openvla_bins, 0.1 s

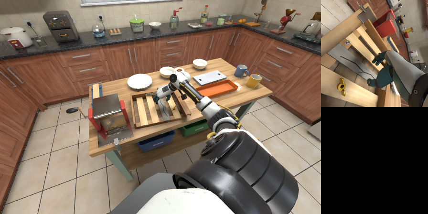R 11 -40 824, -7 43 90, -97 18 -16, 54, tips 15 12 124, 23 81 126, 6 81 125, -10 40 66, -21 40 59. Base. Head -41 48. Camera 656, 0 -67 -74

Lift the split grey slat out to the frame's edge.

128 134 135 128 128 128 145 128 128 128 128 128 128 128 128 128 128 128 128 128 128 128 128 128 128 128 128
